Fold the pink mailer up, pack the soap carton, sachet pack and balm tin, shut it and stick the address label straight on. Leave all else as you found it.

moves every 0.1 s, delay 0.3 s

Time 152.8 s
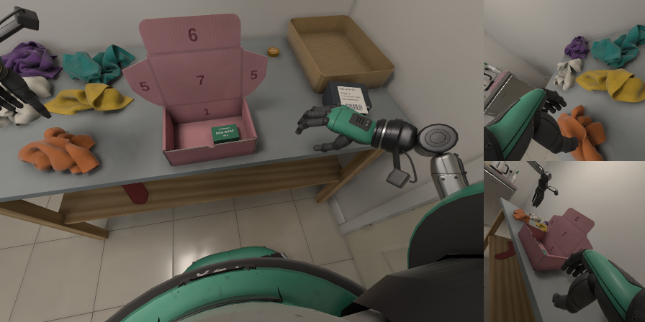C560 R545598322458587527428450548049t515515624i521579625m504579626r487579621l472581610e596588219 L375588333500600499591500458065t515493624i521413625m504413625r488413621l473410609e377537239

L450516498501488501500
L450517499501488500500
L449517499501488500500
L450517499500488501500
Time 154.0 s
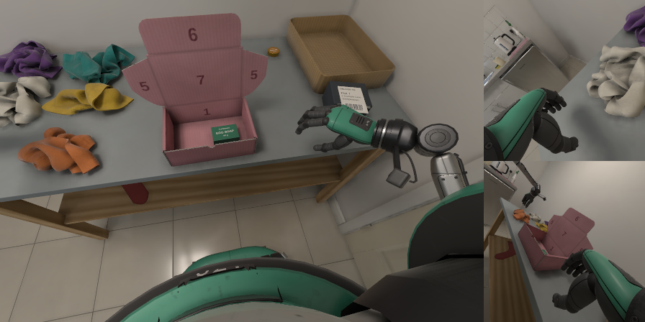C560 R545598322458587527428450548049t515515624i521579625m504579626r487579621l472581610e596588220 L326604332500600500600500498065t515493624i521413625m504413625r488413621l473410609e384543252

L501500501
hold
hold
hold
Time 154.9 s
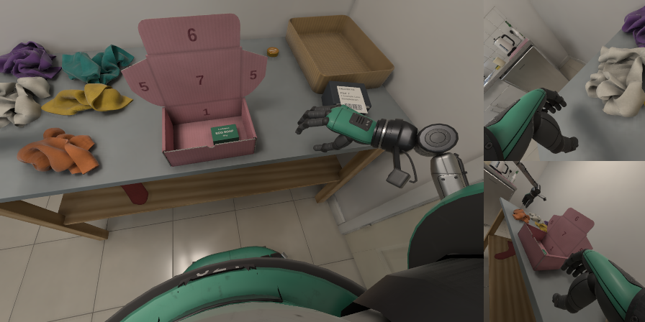C560 R545598322458587527428450548049t515515624i521579625m504579626r487579621l472581610e595588220 L326604332500600501600500497065t515493624i521413625m504413625r488413621l473410609e384543253

B520508442
B523508435
B525509429
B526509425
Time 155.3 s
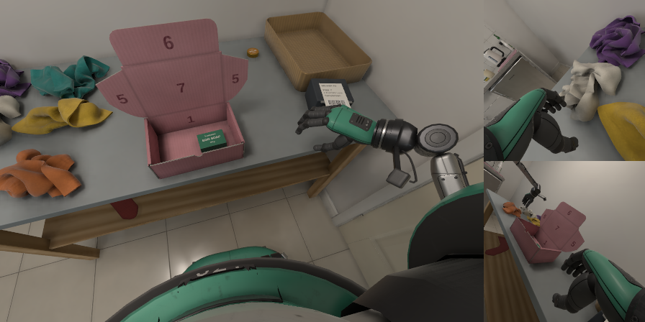C560 R545598322458587527428450548049t515515624i521579625m504579626r487579621l472581610e596588220 L326605332500600501600500497065t515493624i521413625m504413625r488413621l473410609e384543252

B526509424
B526509425
B525509428
B523509434
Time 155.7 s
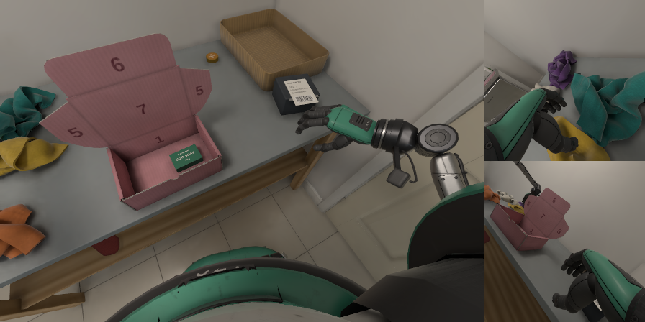C560 R545598322458587527428450548049t515515624i521579625m504579626r487579621l472581610e596588219 L326605332500600500600500497065t515493624i521413625m504413625r488413621l473410609e384543252

B520508442
B517507451
B513505461
B509503473
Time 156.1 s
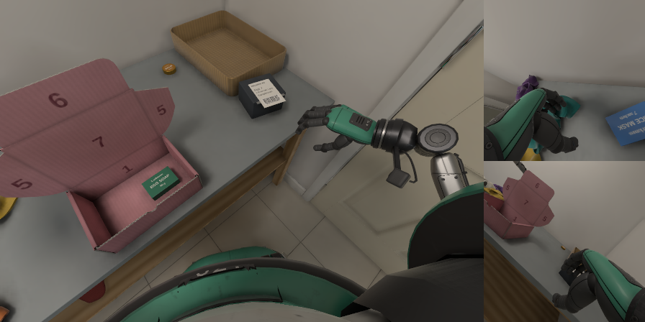C560 R545598322458587527428450548049t515515624i521579625m504579626r487579621l472581610e596588219 L327605332500600500600500497065t515493624i521413625m504413625r488413621l473410609e384542252

B504502486
hold
hold
hold
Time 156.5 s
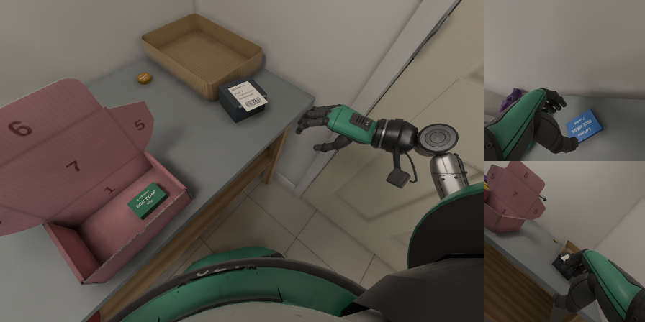C560 R545598322458587527428450548049t515515624i521579625m504579626r487579621l472581610e596588219 L326605332500600500600500497065t515493624i521413625m504413625r488413621l473410609e384542252

hold
hold
hold
hold
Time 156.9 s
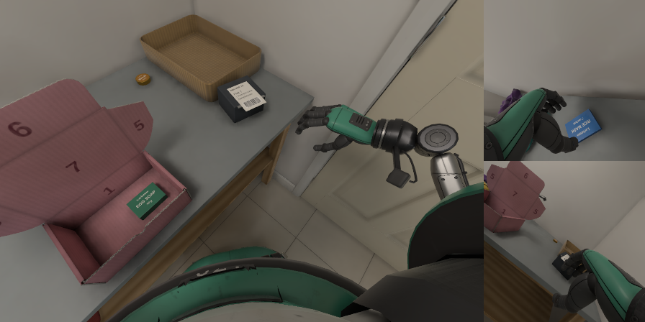C560 R545598322458587527428450548049t515515624i521579625m504579626r487579621l472581610e596588220 L326604332500600500600500497065t515493624i521413625m504413625r488413621l473410609e384543252

L500502499i500499500m500499500r500499500
L501517499500501500500t500506500i500494500m500494500r500493500l500495498
L502532499499503500500t500507500i500493500m500493500r500492500l500494498
L502536500
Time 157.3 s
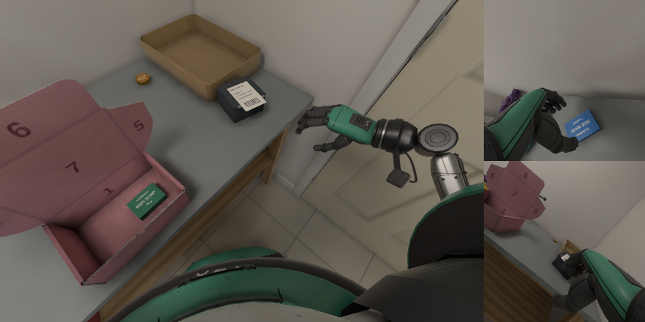C560 R545598322458587527428450548049t515515624i521579625m504579626r487579621l472581610e596588220 L326605332500600500600500497065t515493624i521413625m504413625r488413621l473410609e384543252

L501531500500501500500
L500523500
L500516500
L500508499
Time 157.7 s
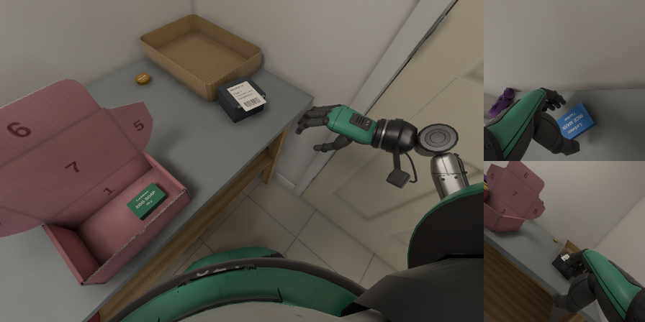C560 R545598322458587527428450548049t515515624i521579625m504579626r487579621l472581610e596588219 L327619332500600499600500495078t515500625i521407625m504406625r488405622l473405607e387548255

hold
hold
hold
hold
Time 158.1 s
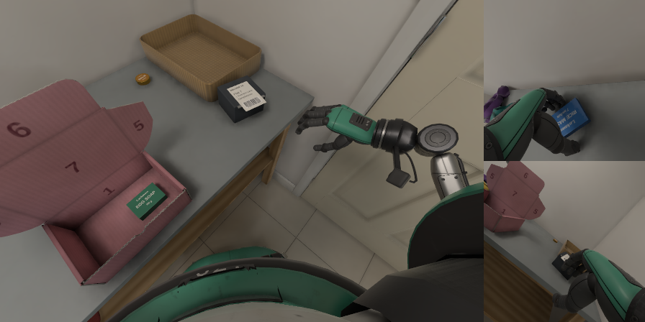C560 R545598322458587527428450548049t515515624i521579625m504579626r487579621l472581610e596588219 L327623331500600500600500494079t515500624i521407625m504406625r488405621l473405607e388550256

hold
L500499499
hold
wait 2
Lt500495500i500506500m500506500r500506500l500505502
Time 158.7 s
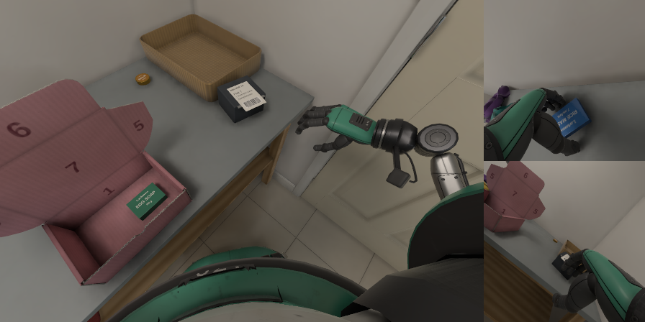C560 R545598322458587527428450548049t515515624i521579625m504579626r487579621l472581610e596588219 L327623331500600500600500495079t515500624i521407625m504406625r488405621l473405607e388550256

Lt500489500i500512500m500511500r500511500l500511502
Lt500488500i500512500m500512500r500512500l500512502
Lt500489500i500512500m500512500r500512500l500511500
Lt500491500i500505500m500505500r500505500l499504500
Lt500502500i500499500m500505500r500505500l499503500
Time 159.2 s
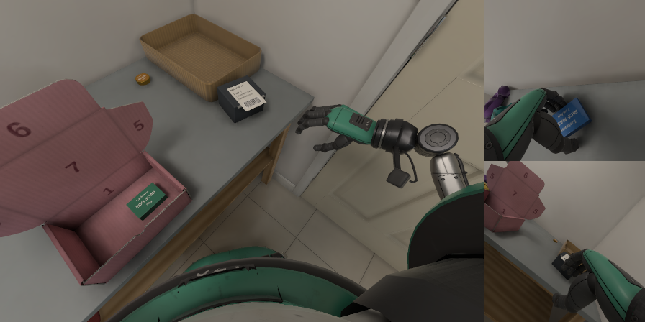C560 R545598322458587527428450548049t515515624i521579625m504579626r487579621l472581610e596588219 L327623331500600500600500495060t515491625i521417625m504416625r488415622l473416610e388550256

Lt500498500i500501500m500499500r500504500l500503500
Lt500493499i500504499m500501499
Lt501487499i500507500r500501500
Lt500489499m500502500r500502500
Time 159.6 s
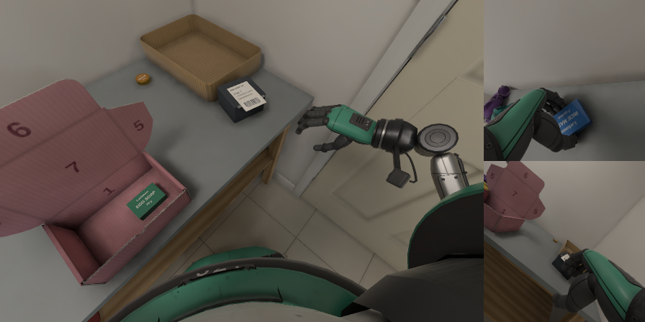C560 R545598322458587527428450548049t515515624i521579625m504579626r487579621l472581610e596588220 L327623331500600500600500495054t515490625i521420625m504421625r488422622l472422609e388550256

Lt500488499i500507500m500504500l500502500
Li500508499m500505500
hold
Lr500503499
hold
L500489500
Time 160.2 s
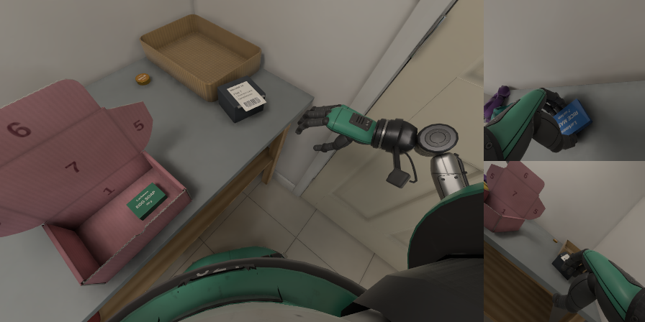C560 R545598322458587527428450548049t515515624i521579625m504579626r487579621l472581610e596588219 L327623331500600500600500495051t515488624i521422626m504422625r488423622l473425609e388550256

L500470500
L499457500
L500453500
L500453500e492480491
L500454500e493480493
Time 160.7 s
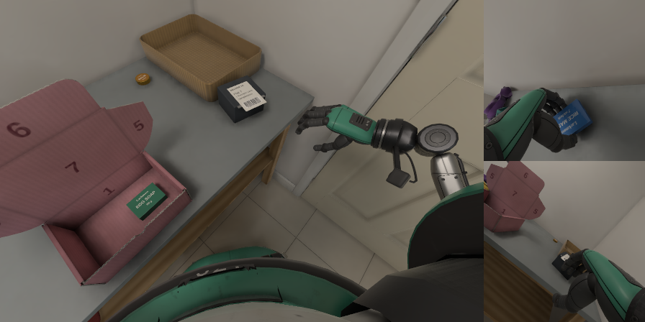C560 R545598322458587527428450548049t515515624i521579625m504579626r487579621l472581610e596588219 L327615331500600500600500495051t516488625i521422625m504422625r488423621l473425609e385546252

L500465500
L500483500
hold
L500500500
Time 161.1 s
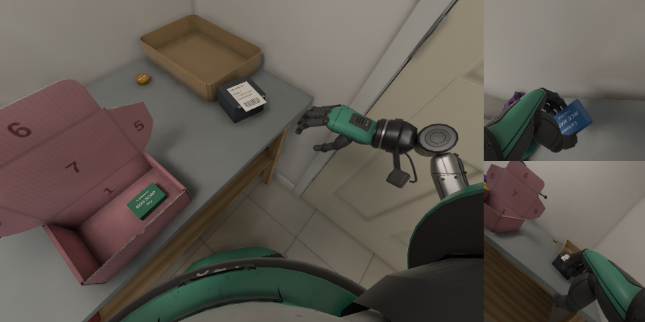C560 R545598322458587527428450548049t515515624i521579625m504579626r487579621l472581610e596588220 L327595331500600500600500494051t516488625i521422625m504422625r488423621l473425609e382539249

hold
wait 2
B498499506
B494497518
Lt499488499r500502500 B490495531
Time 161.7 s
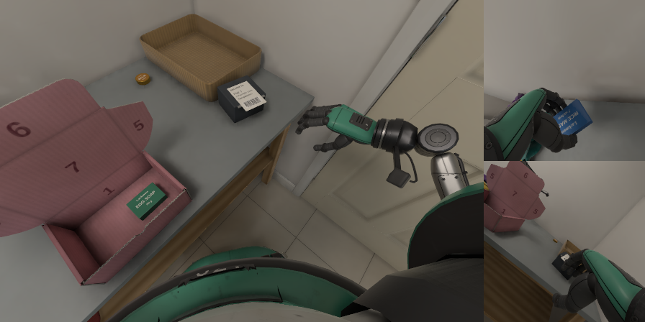C560 R545598322458587527428450548049t515515624i521579625m504579626r487579621l472581610e596588219 L327593331500600500600500494051t516488625i521422625m504422625r488423621l473425609e382538249

B486493543
B483492553
B481490562
B479488569
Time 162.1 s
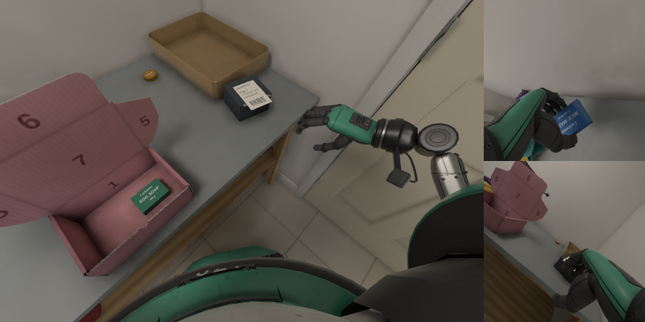C560 R545598322458587527428450548049t515515624i521579625m504579626r487579621l472581610e596588220 L327593331500600499600500494051t515488625i521422625m504422625r488423621l473425609e382538246

B477487573
B477487576
B477488576
B477488574
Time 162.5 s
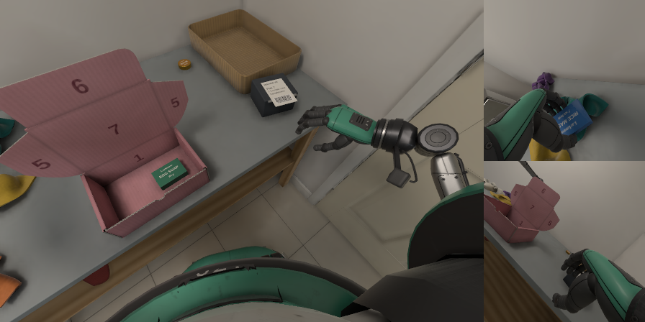C560 R545598322458587527428450548049t515515624i521579625m504579626r487579621l472581610e597588221 L327593331500600500600500495051t515488625i521422625m504422625r488423622l473425609e382538244

B478489569
B481489563
B484491554
B486493544
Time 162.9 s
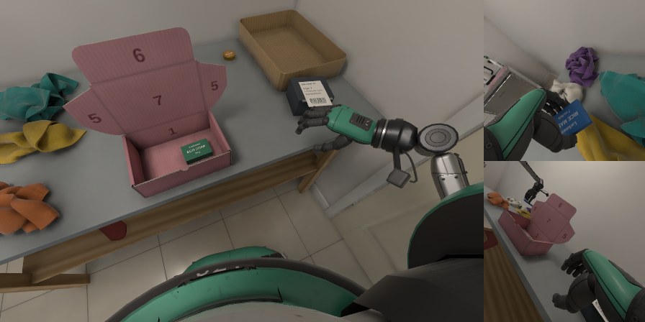C560 R545598322458587527428450548049t515515624i521579625m504579626r487579621l472581610e597588221 L327593331500600500600500494051t515488625i521422625m504422625r488423622l473425609e382538245

B490495532
B494497520
hold
hold
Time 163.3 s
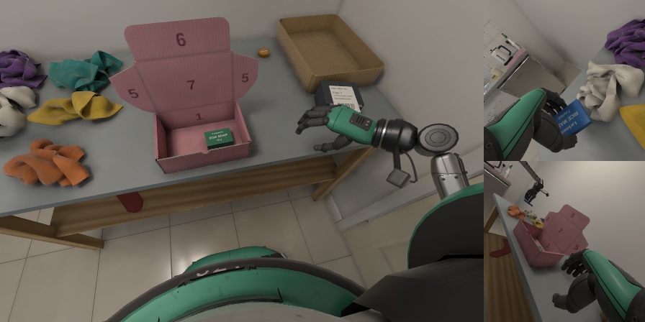C560 R545598322458587527428450548049t515515624i521579625m504579626r487579621l472581610e596588220 L327593331500600500600500494051t515488625i521422625m504422625r488423622l473425609e381538248

L503500501500501500500 B500500500
L522499499500506500500
L544498496500511500500
L554497495500514500500
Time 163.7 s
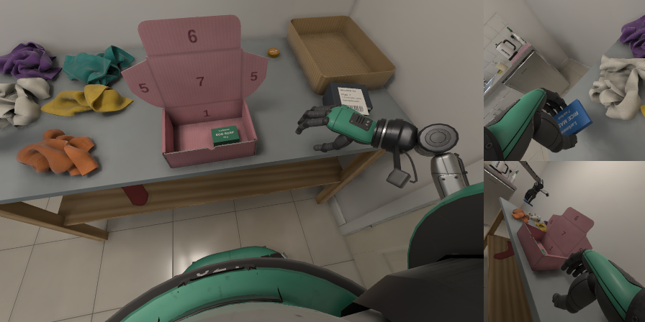C560 R545598322458587527428450548049t515515624i521579625m504579626r487579621l472581610e596588219 L327593331500600500600500494051t515488625i521422625m504422625r488423622l473425609e381538249

L555498496500515500500
L555499498500515499500
L555499498499514499500
L555498497499514499500e497495490
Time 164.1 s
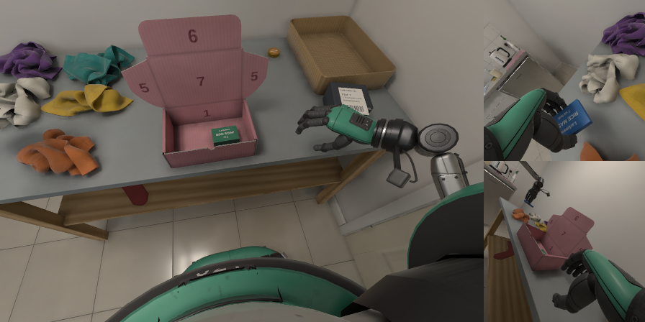C560 R545598322458587527428450548049t515515624i521579625m504579626r487579621l472581610e596588220 L345592330499600500598501478051t515488625i521422625m504422625r488423622l473425609e377538238

L555498496500515499500
L555498496500515499500
L556498497499515499500
L555498497499515499500
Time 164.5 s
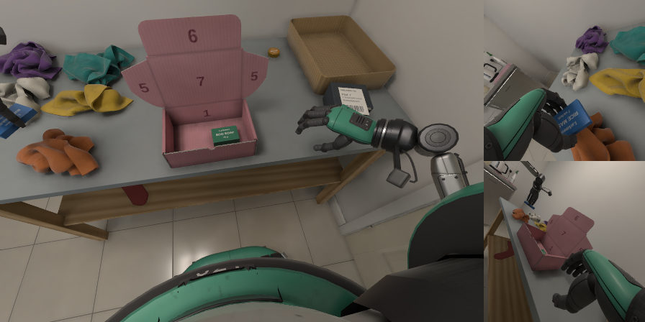C560 R545598322458587527428450548049t515515624i521579625m504579626r487579621l472581610e596588219 L369592329499600500591501458051t515488625i521422625m504422625r488423622l473425609e376537233

L555499498500514500500
L555498497500514500500
L555498497500515499500e504500513
L555498497500515499500
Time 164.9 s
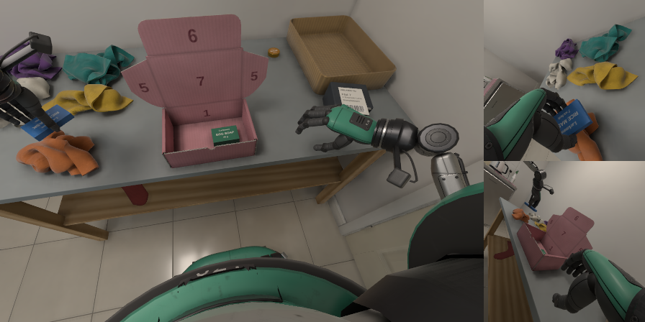C560 R545598322458587527428450548049t515515624i521579625m504579626r487579621l472581610e596588219 L393591327500600500579500439051t515488625i521422625m504422625r488423622l473425609e376538235

L554499498500514499500
L554500500499514500500
L554501503499515500500
L554504507500515499500e515506529
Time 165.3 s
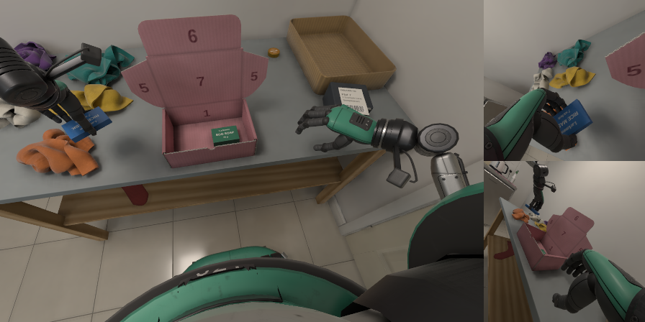C560 R545598322458587527428450548049t515515624i521579625m504579626r487579621l472581610e596588220 L417591326500600500564500423051t515488625i521422625m504422625r488423622l473425609e378539242

L553506510500514499500e517504531
L552507513500514500500
L551510516500515500500
L547514517500514499500
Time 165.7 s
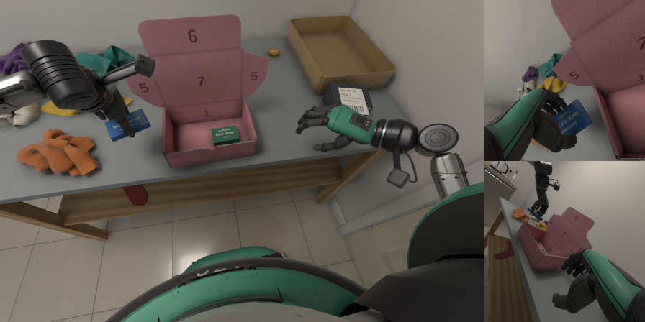C560 R545598322458587527428450548049t515515624i521579625m504579626r487579621l472581610e596588219 L440592328500600500546500411051t515488625i521422625m504422625r488423622l473425609e385542255

L542520515500512499500
L529530512501508500500e519512515
L515538509501504500500e513514507
L504542506e508516501
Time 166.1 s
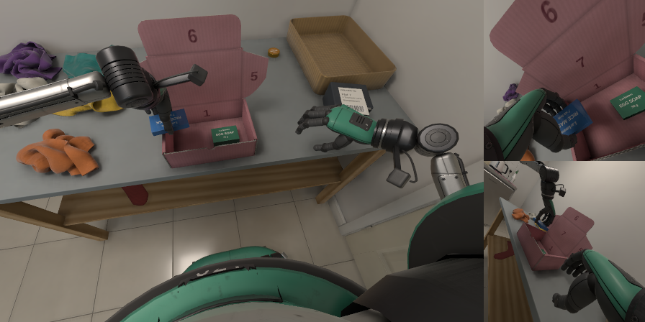C560 R545598322458587527428450548049t515515624i521579625m504579626r487579621l472581610e596588219 L461597335500600499526499403051t515488625i521422625m504422625r488423622l473425609e396547267

L499541503e505517498
L498535501e503514497
L499527500
L499514500
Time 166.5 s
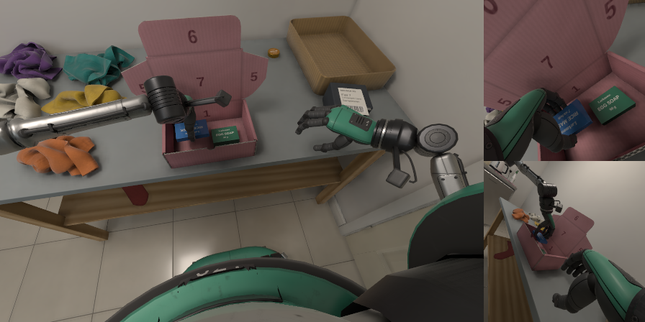C560 R545598322458587527428450548049t515515624i521579625m504579626r487579621l472581610e596588219 L468614338499600499520499402051t515488625i521422625m504422625r488423622l473425609e401554269

hold
L499502499500501500500
hold
hold
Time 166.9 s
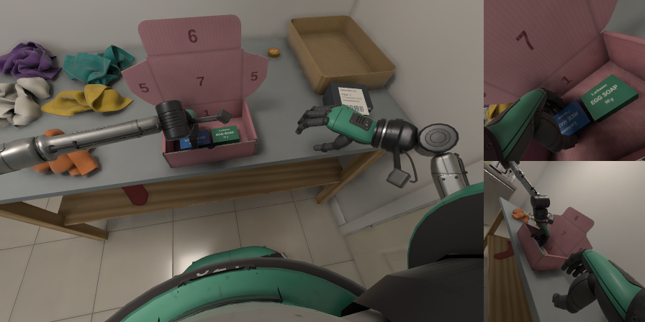C560 R545598322458587527428450548049t515515624i521579625m504579626r487579621l472581610e596588220 L468622339500600500520500402051t515488625i521422625m504422625r488423622l473425609e402556269

hold
L499502500e501514493
Le503528486
Le506533483
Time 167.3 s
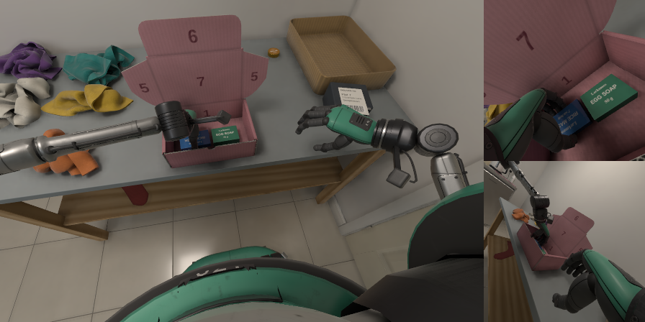C560 R545598322458587527428450548049t515515624i521579625m504579626r487579621l472581610e596588220 L468622339500600500519500402051t515488625i521422625m504422625r488423622l473425609e402556269

Le508533483
L499502499e511532482
Le514532481
Le517531481
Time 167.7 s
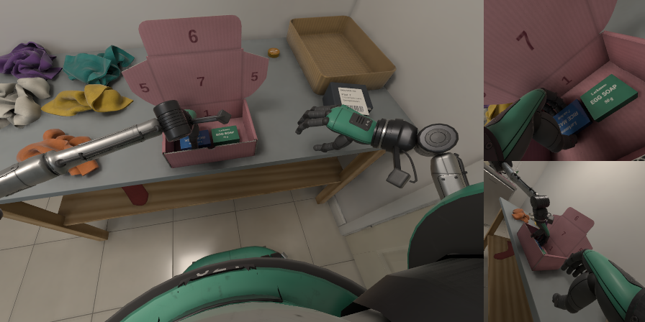C560 R545598322458587527428450548049t515515624i521579625m504579626r487579621l472581610e596588220 L468622339500600500519500402051t515488625i521422625m504422625r488423622l473425609e404569263

L499503499e519530481
Le522529481
L499503499499499500500e525527481
Le519519486
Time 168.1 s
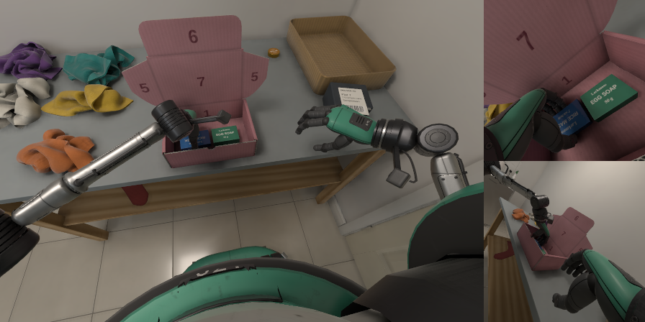C560 R545598322458587527428450548049t515515624i521579625m504579626r487579621l472581610e596588220 L468622339500600500519500402051t515488625i521422625m504422625r488423622l473425609e411582255

hold
hold
hold
L500500500500500500500
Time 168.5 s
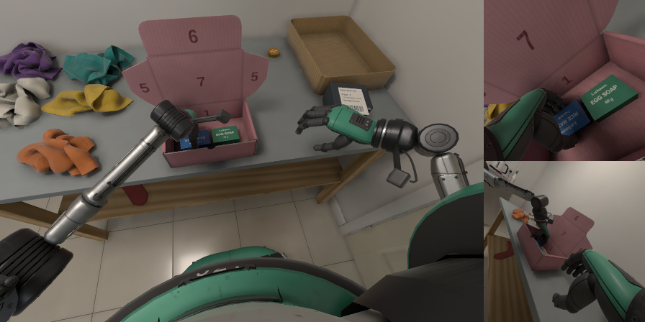C560 R545598322458587527428450548049t515515624i521579625m504579626r487579621l472581610e595588220 L468622339500600500520500402051t515488625i521422625m504422625r488423622l473425609e418589250

hold
hold
hold
L500500500
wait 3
R499501524497505497500t500497500i500503500m500503500r500504500l500503500 L499501499t500491499i499504499m500502499r501501500
R497503548493510495500t500491500i500509500m500509500r500509500l500509499 L499503498t500497500i500501500m500501500r500501500
R496504557492512494500t500487500i500512500m500512500r500513500l501509499 L499503499t500501500i500499500m500499500r500499500l500499500
